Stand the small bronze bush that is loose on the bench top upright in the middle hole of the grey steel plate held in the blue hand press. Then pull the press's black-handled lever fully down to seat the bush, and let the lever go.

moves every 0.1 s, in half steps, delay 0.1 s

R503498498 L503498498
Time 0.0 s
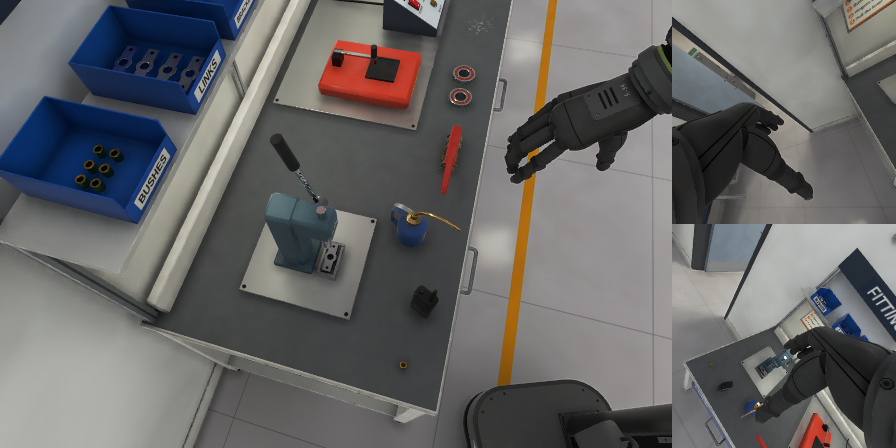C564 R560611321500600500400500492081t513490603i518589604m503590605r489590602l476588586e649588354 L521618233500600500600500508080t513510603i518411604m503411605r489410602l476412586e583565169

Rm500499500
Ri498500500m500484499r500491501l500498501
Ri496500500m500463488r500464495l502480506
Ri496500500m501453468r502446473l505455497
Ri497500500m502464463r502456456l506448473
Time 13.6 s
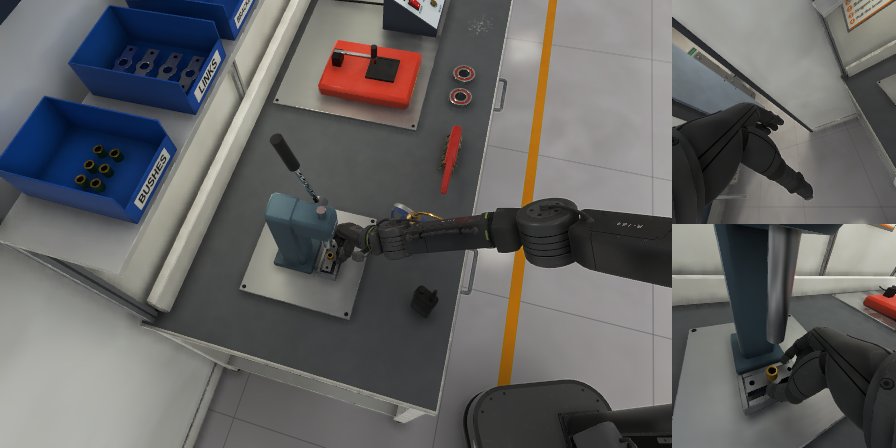C564 R488747354452584474452500588023t513515605i513564606m505537562r492534555l482533550e584674330 L521618233500600500600500508080t513510603i518411604m503411605r489410602l476412586e583565169

R586444509
R567454500
R540470496
R519486497
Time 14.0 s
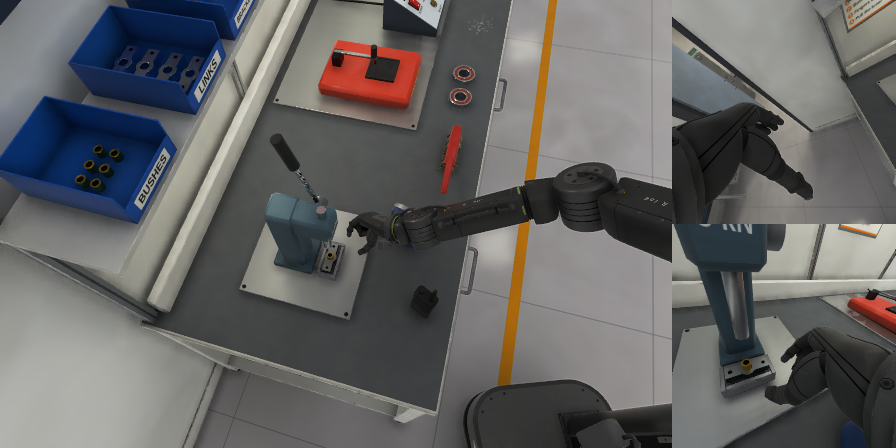C564 R501740356452584474452499588025t513513605i513565606m505537562r492533555l482533550e601671344 L521618234500600500600500508080t513510603i518411604m503411605r489410602l476412586e583565169

hold
hold
R503498498
hold
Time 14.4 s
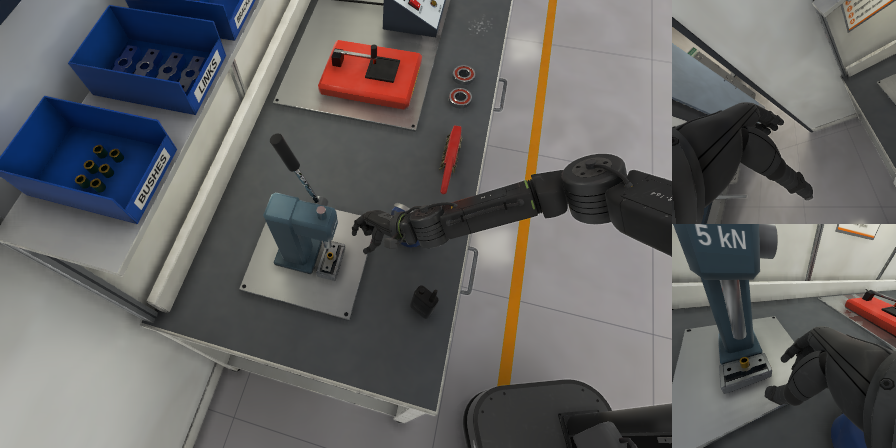C564 R503738356452584474452500588025t513513605i513565606m505537562r492533555l482533550e603669346 L521618233500600500600500508080t513510603i518411604m503411605r489410602l476412586e583565169

R493504497t500503500i500497500
R476518496t500506499i500494499m500500499r500500499
R456530495t500503500i500497500m499500500r499500500
R445534492t500502500i500497500m499500500
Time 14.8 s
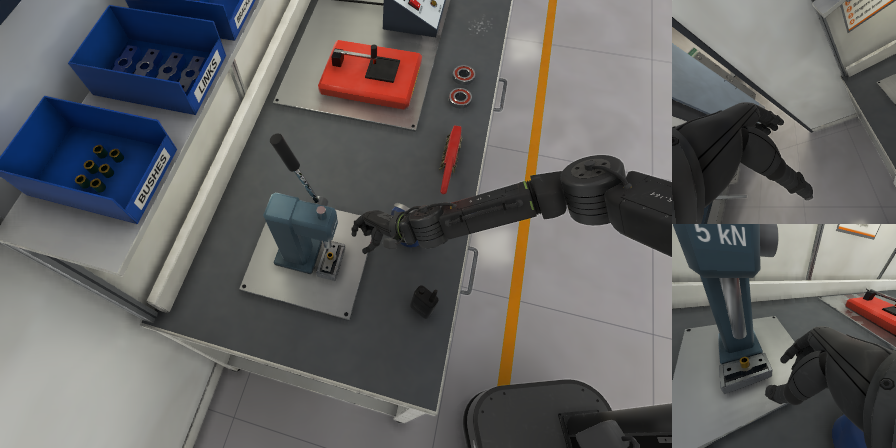C564 R502739356452584474452500588022t513515604i513563606m505537562r492533555l482533550e602670345 L521618233500600500600500508080t513510603i518411604m503411605r489410602l476412586e583565169

R445532488t500504500i500496500m500500499r500501499l501500499
R451524486t499500500i500498500m501500500r500500501l501500501
R460518485t500504500i500495499m501500499r500500499l501500500
R464514485t500500501i500501500m500500501r500500501l500500501
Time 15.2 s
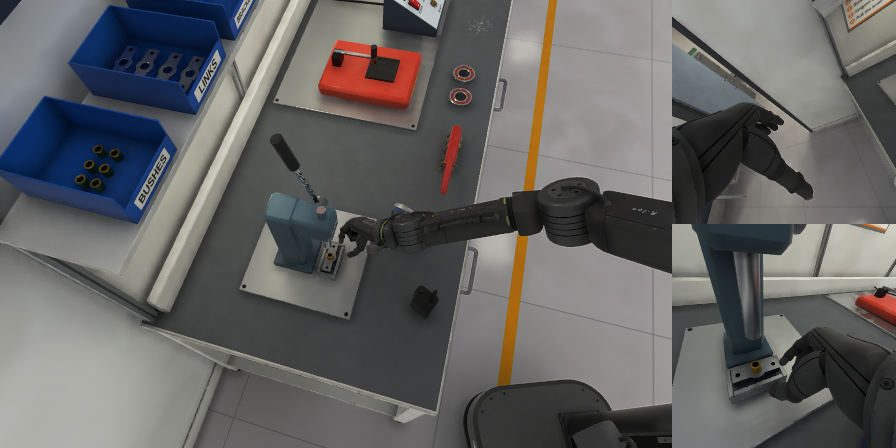C564 R493745355452584474452500588016t513519604i513559606m505537561r492534555l482533549e592673337 L521618233500600500600500508080t513510603i518411604m503411605r489410602l476412586e583565169

R466512484t501500500
R468510483t500499500
R475506483
R485502488
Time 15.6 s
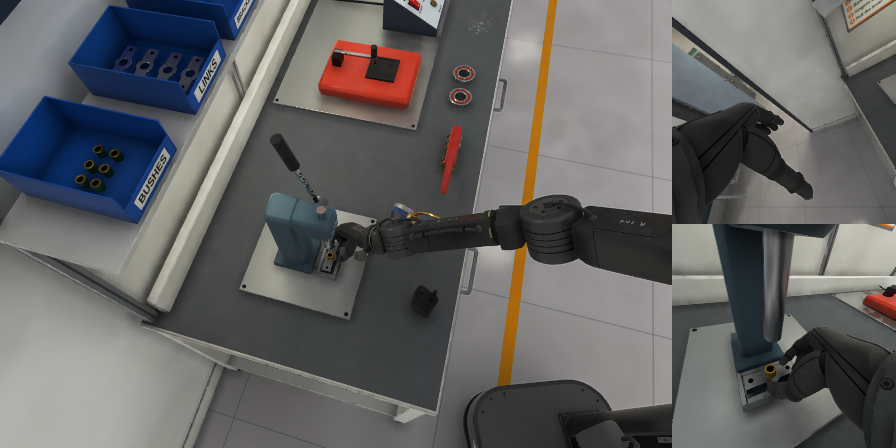C564 R487747353452584474452500588016t513519605i513559606m505536562r492534556l482533550e583673329 L521618233500600500600500508080t513510603i518411604m503411605r489410602l476412586e583565169

hold
hold
Rt500506500i500495500
hold
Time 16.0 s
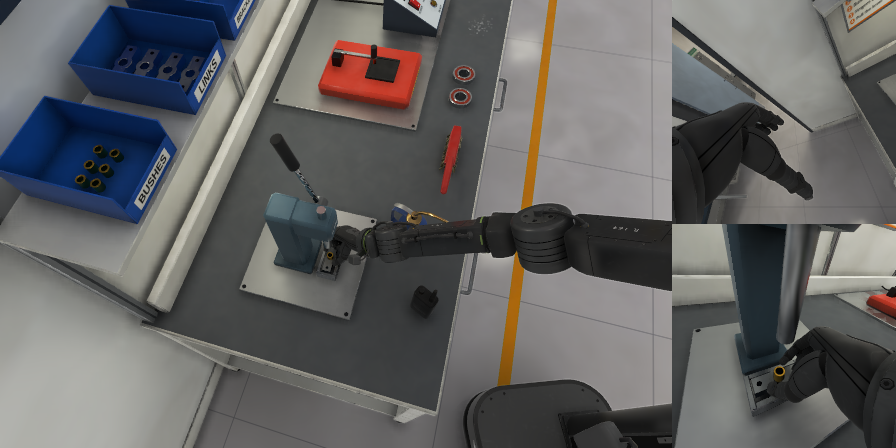C564 R484748352452584474452500588017t513519605i513560606m505537562r492534556l482533550e579673326 L521618233500600500600500508080t513510603i518411604m503411605r489410602l476412586e583565169

Ri500494500
Rt500505500i500494500
Rt500504500i500494500
Rt500504500i501494500
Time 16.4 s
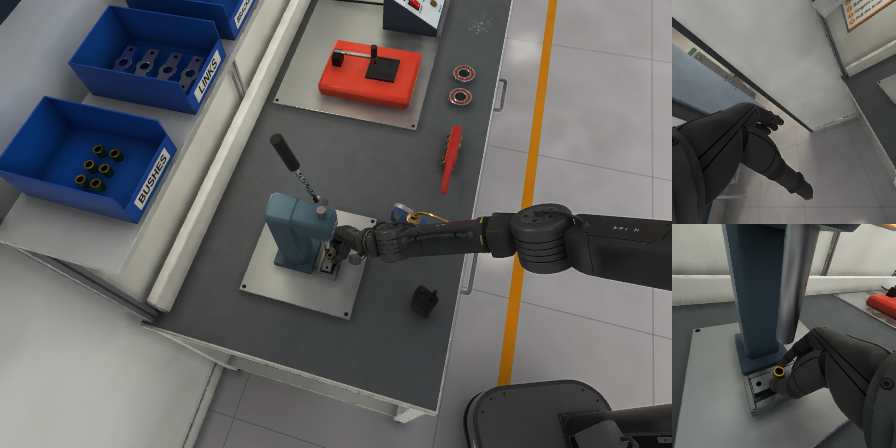C564 R484748352452584474452500588007t513525605i513553606m505537562r492534556l482533550e579673326 L521618233500600500600500508080t513510603i518411604m503411605r489410602l476412586e583565169

Rt500502499i500497499
Rt500505498i501495498m500500498r500500498l500500499
Rm500500497l500500498
Rt501507499i501494499r500500497
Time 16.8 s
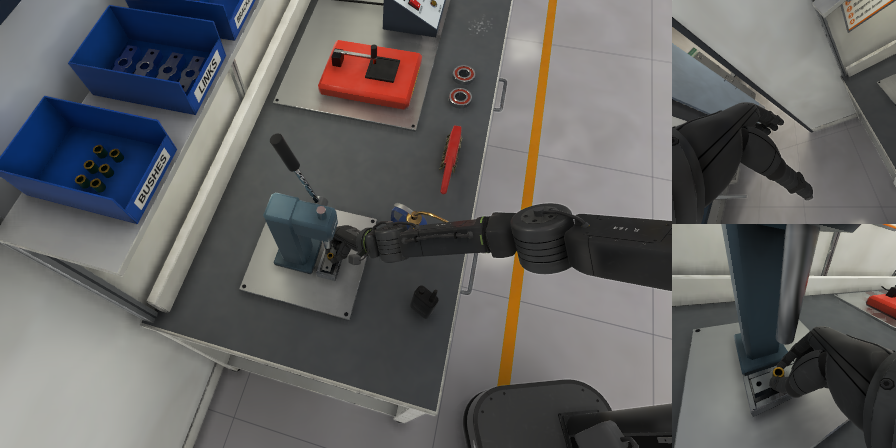C564 R484748352452584474452500588005t513526605i513551606m505537562r492534555l482533550e579673326 L521618233500600500600500508080t513510603i518411604m503411605r489410602l476412586e583565169

Rm500500497l501500498
hold
Rr500501498l500501498
hold
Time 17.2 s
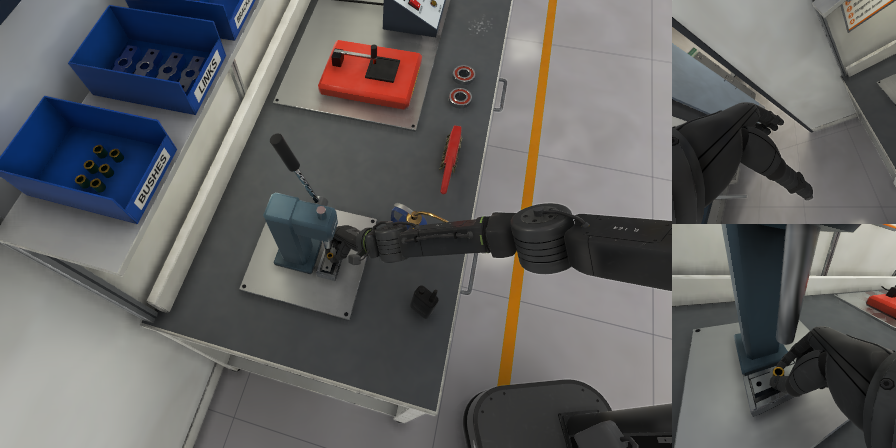C564 R484748352452584474452500588004t513527605i513551606m505537558r492534553l482533548e579673326 L521618233500600500600500508080t513510603i518411604m503411605r489410602l476412586e583565169

hold
R503496498
R503494501
R503496501
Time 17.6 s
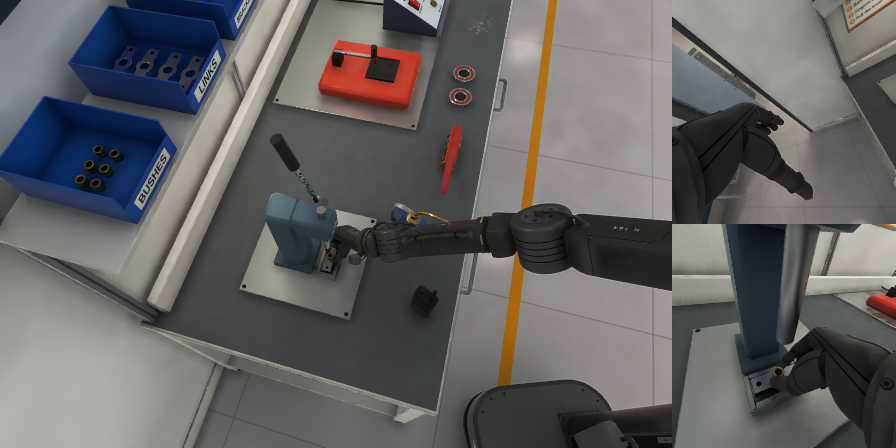C564 R484748352452584474452500588004t513527605i513551606m505537558r492535551l482534546e579673326 L521618233500600500600500508080t513510603i518411604m503411605r489410602l476412586e583565169

R503498501
hold
hold
hold
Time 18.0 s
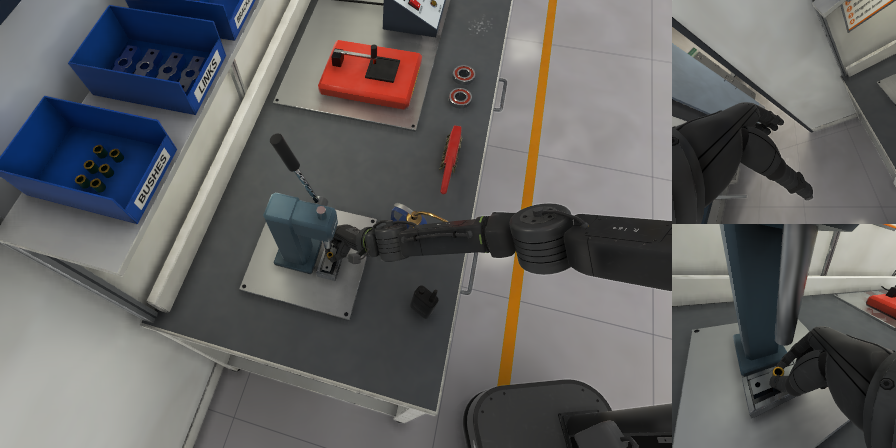C564 R484748352452584474452500588004t513527605i513551606m505537558r492535551l482534546e579673326 L521618233500600500600500508080t513510603i518411604m503411605r489410602l476412586e583565169

hold
R503496498
R503494498
R503496498
hold
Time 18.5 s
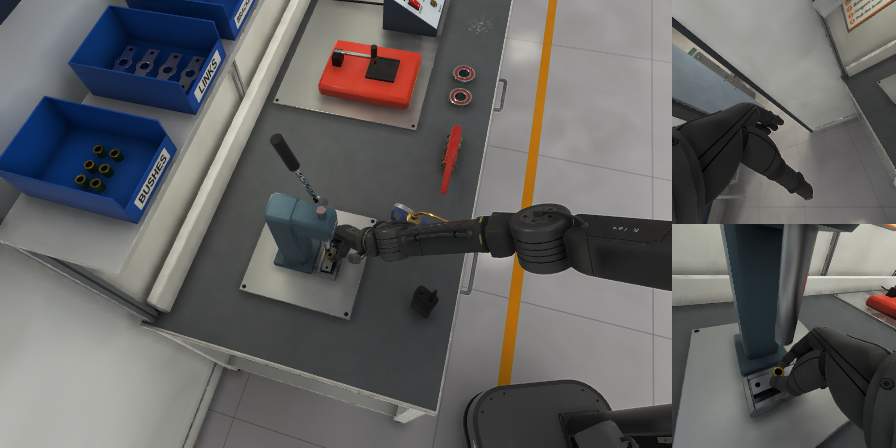C564 R484748352452584474452500588004t513527605i513551606m505537558r492535551l482534546e579673326 L521618233500600500600500508080t513510603i518411604m503411605r489410602l476412586e583565169

R503498498
hold
hold
hold
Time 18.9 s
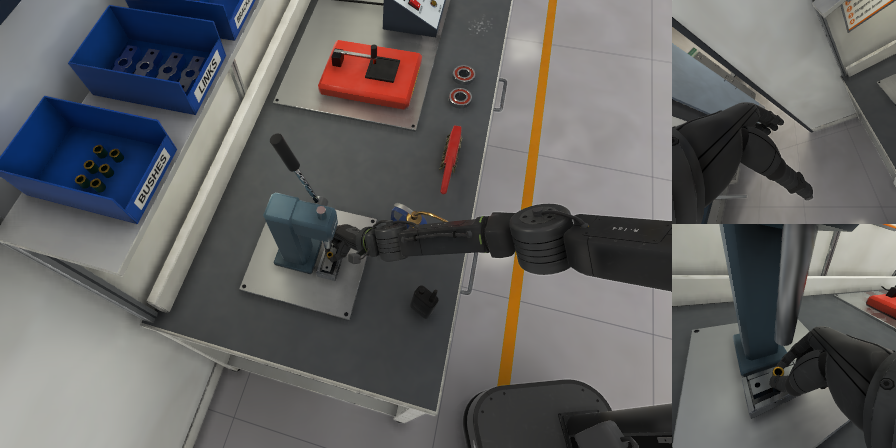C564 R484748352452584474452500588004t513527605i513551606m505537558r492535551l482534546e578673326 L521618233500600500600500508080t513510603i518411604m503411605r489410602l476412586e583565169

Rt500504499i500495499
Rt500501500i500498500
Rt500499500i500501500
Rt500499500i500501500
Rt500498500i500502500
Rt500498500i500503500
Rt500495499i500506499m500500501r500500501l500500501
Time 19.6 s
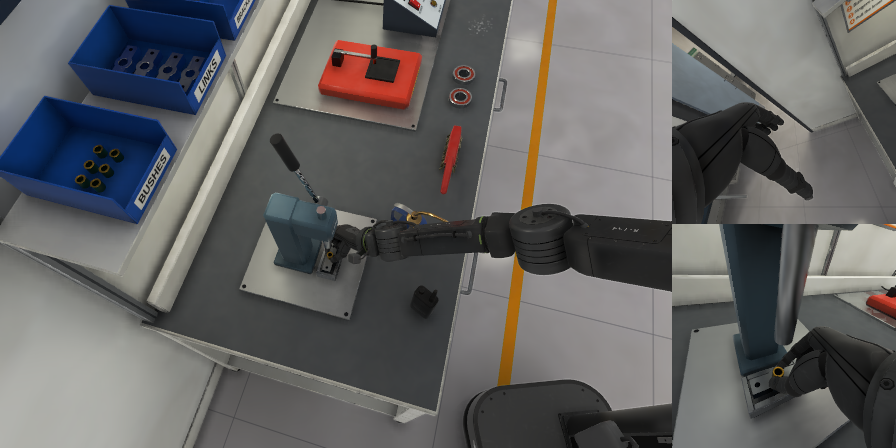C564 R484748352452584474452500588007t513525605i513552607m505537558r492535551l482534546e578673325 L521618233500600500600500508080t513510603i518411604m503411605r489410602l476412586e583565169

Rt500495499i500507499m500500502r500500502l500499502
Ri500504499m500499503
Rt500499500r500500502l501499502
R506496498t500498500i499502500m500500502r500500502
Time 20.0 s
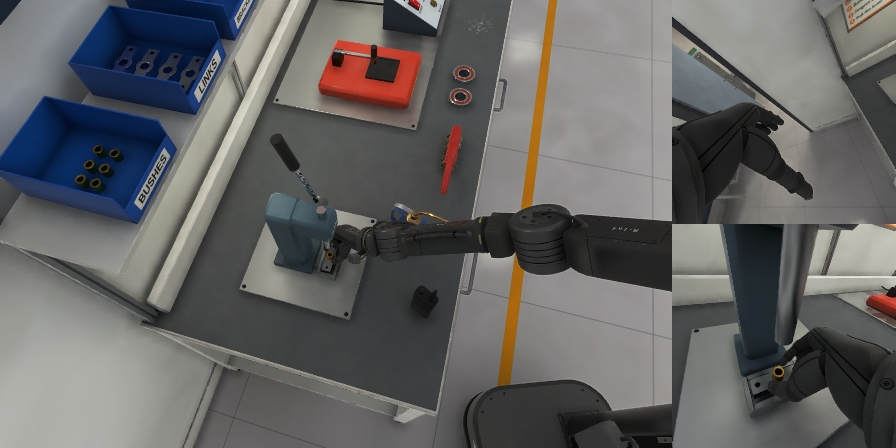C564 R484748352452584474452500588015t513520604i513558605m505536560r492535553l482533548e578673325 L521618233500600500600500508080t513510603i518411604m503411605r489410602l476412586e583565169

R520490506t500493500i499507500l501500501
R540482515m500501501l500500501
R569468522r500499501e594500587
R590454521
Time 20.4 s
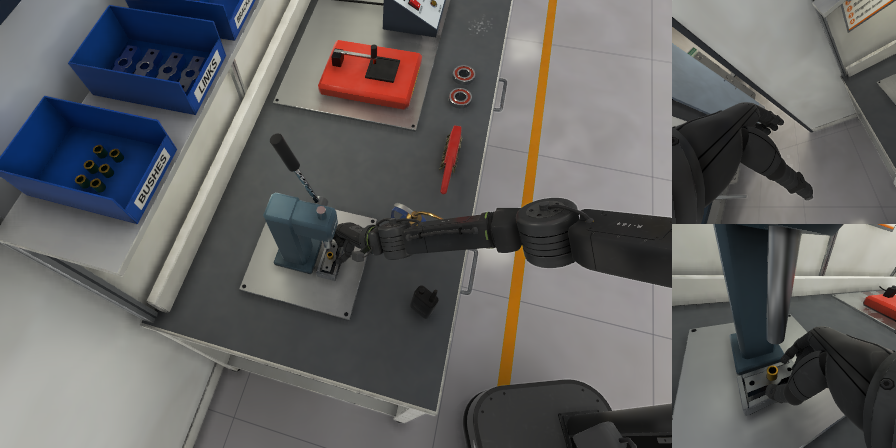C564 R487747354452584474452500588024t513514604i512565605m505537562r492534555l482533549e582673329 L521618233500600500600500508080t513510603i518411604m503411605r489410602l476412586e583565169

R591446513
R580448503
R554462499
R528478496
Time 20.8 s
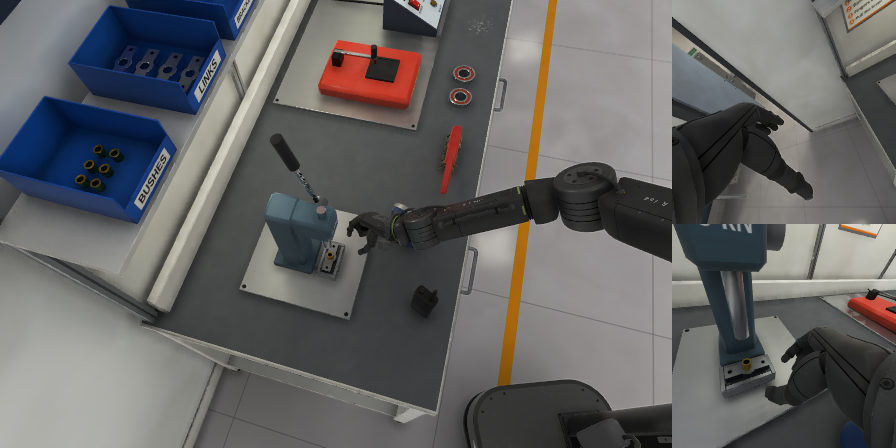C564 R501740356452584474452500588025t513513604i512565605m505537562r492534555l482533550e600671343 L521618234500600500600500508080t513510603i518411604m503411605r489410602l476412586e583565169

hold
hold
hold
hold
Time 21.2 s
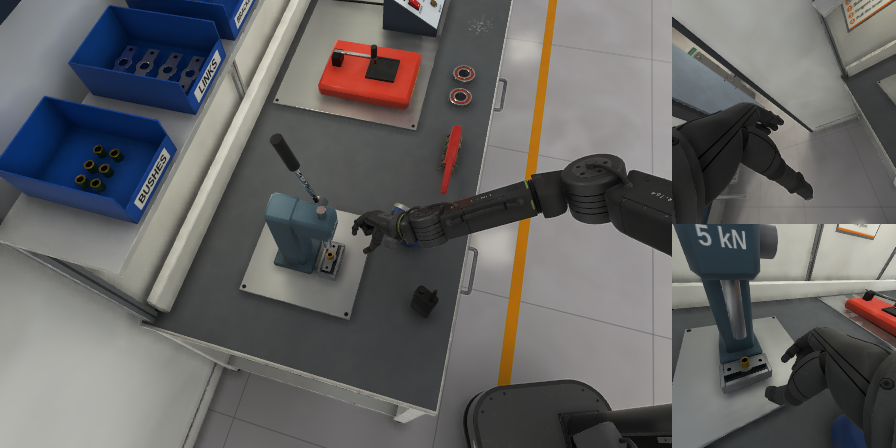C564 R502738356452584474452500588025t513513604i512565605m505537562r492534555l482533550e603669346 L521618233500600500600500508080t513510603i518411604m503411605r489410602l476412586e583565169

hold
hold
R503498501
hold
hold
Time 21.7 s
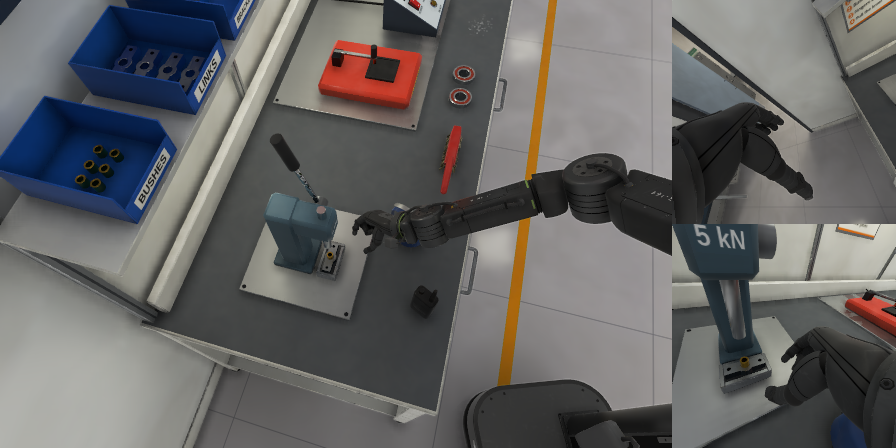C564 R503738356452584474452500588025t513513604i512565605m505537562r492534555l482533550e603669346 L521618233500600500600500508080t513510603i518411604m503411605r489410602l476412586e583565169

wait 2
Rt500499500i500502500m500500501
Rt500494501i501507501m499501510r500499504l500500501
Rt500486501i503512501m499510528r499502522l501498512
Rt500480499i504519499m498535539r497524543l499508532
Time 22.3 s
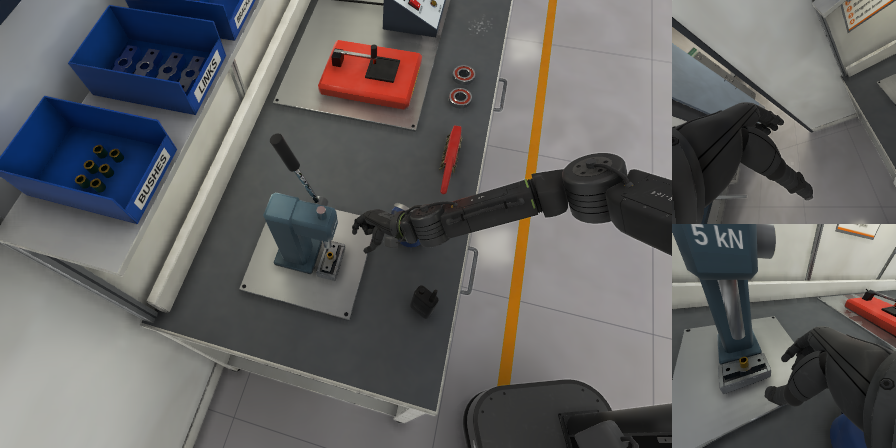C564 R503738356452584474452500588028t513512605i512568606m505537565r492533556l482533550e603669347 L521618233500600500600500508080t513510603i518411604m503411605r489410602l476412586e583565169

Rt500482498i502516498m499546533r498546542l495535539
Ri503511498m499538515r499554524l493553525
Rm500521502r500531506
Rm500511499r500515498l499523496
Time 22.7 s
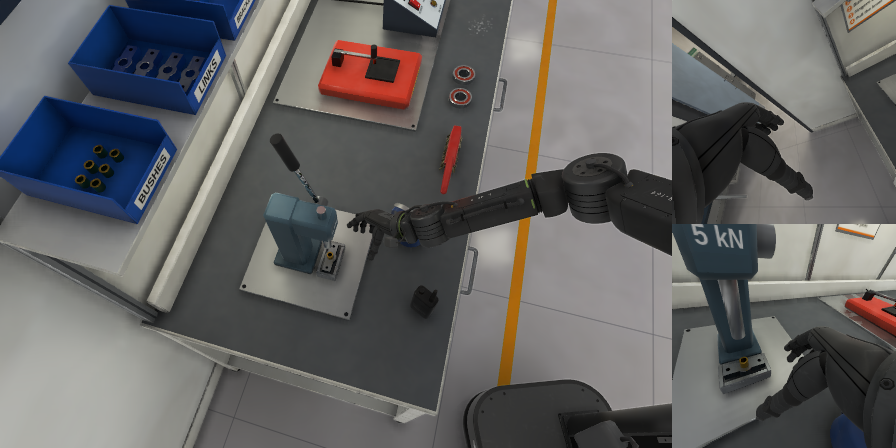C564 R503738356452584474452500588080t513491604i516588605m503578606r489573604l478562592e603669347 L521618233500600500600500508080t513510603i518411604m503411605r489410602l476412586e583565169

Rm500507500r500507498l500510495
R504486500498500504500t500505501i500495501m500492500r500498499l501493503
R508462502492496510500t500511501i500489501m500488500r500490500l500490504
R514432507484492520500t500514501i500488501m500489500r500488500
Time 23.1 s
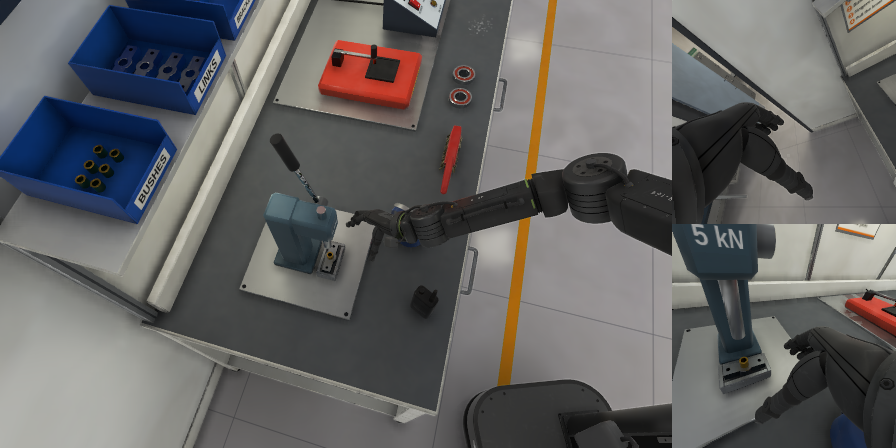C564 R503738356452584474452500588081t513490603i518588605m503587605r490588602l477583588e604669347 L521618233500600500600500508080t513510603i518411604m503411605r489410602l476412586e583565169

R518402510479488530500t500513500i500488500m500495500r500489500l500496501
R519384511475486535500t500505500i500496500m500495500r500496500
R518374510473484539500t500504500i500496500m500495500r500496500
R514370510471482540500t500505500i500499500m500499500
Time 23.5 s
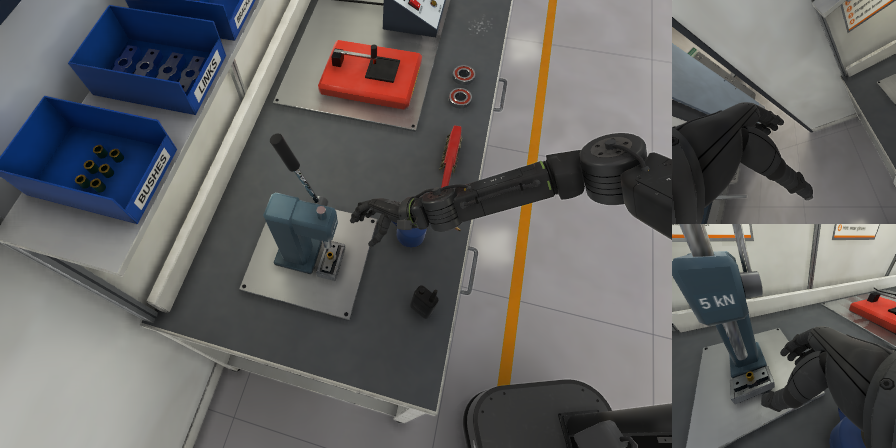C564 R505725358443574464448501585057t513505604i518573606m503575605r490574602l477574592e611663353 L521618233500600500600500508080t513510603i518411604m503411605r489410602l476412586e583565169

R508370512471482540500t500512500i500496500m500499500
R496370517469482541500t500502500i500499500m500499500
R487370520469482541500t500497500
R474370526471482540500
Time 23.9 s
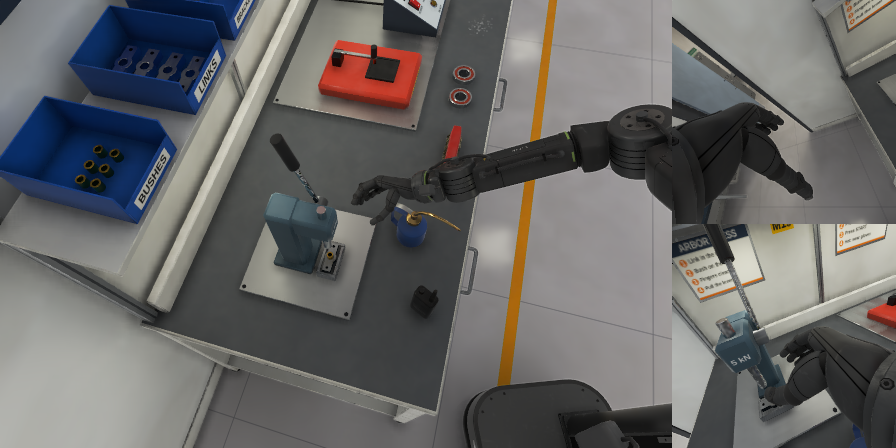C564 R505705359433554448440502580047t513513605i518571606m503573605r490572602l477574592e618654359 L521618233500600500600500508080t513510603i518411604m503411605r489410602l476412586e583565169

R458370531471484540500e467460512
R442374535472484537500e444472502
R428382539473486536500e422488490
R418390543474486533500
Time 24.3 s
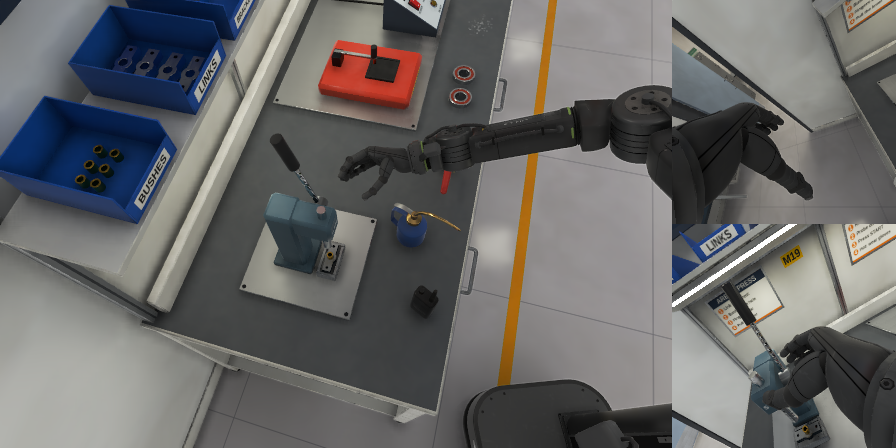C564 R499684364430529435432500574052t513507604i518572606m503572605r490572602l477574592e614647362 L521618233500600500600500508080t513510603i518411604m503411605r489410602l476412586e583565169

R409396544477488531500
R406406532480490527500
R407418510485490524500
R411436483487494518500
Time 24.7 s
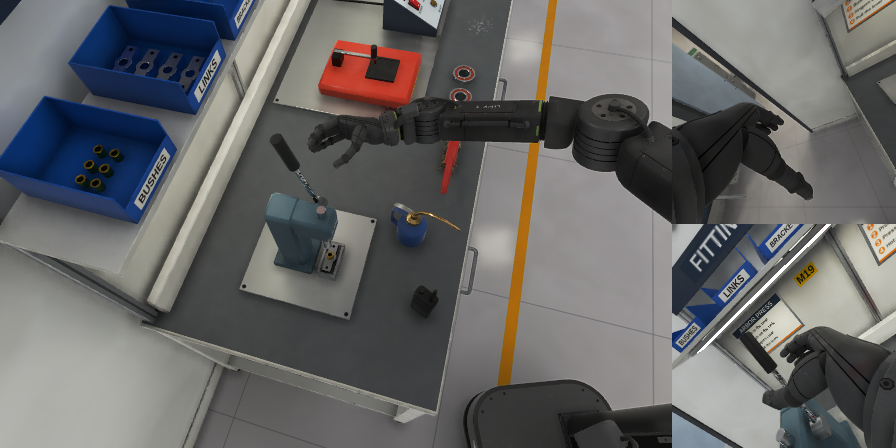C564 R486667371432508428427497568052t513507604i518572606m503572605r490572602l477574592e598647357 L521618233500600500600500508080t513510603i518411604m503411605r489410602l476412586e583565169

R417454456493496512500
R427470438
R438482433
R454490444
